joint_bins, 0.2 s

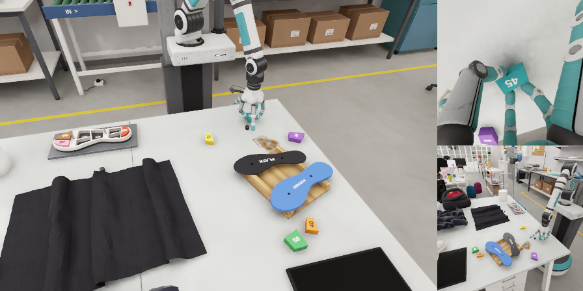R joints -26 34 118 0 28 -67, 467 197 34, -1 0 -100, -4 100 0, 34, tips 0 -22 147, 111 -36 131, 15 22 147, -15 22 147, -108 -35 133. Torso joints 715. Base. Camera 1434 -246 765, -72 22 -66, 27 96 2

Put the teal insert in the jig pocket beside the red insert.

132 112 133 128 139 128 32 128 128 128 127 128 129 128 128 128 128 128 128 129 128 129 128 128 128 128
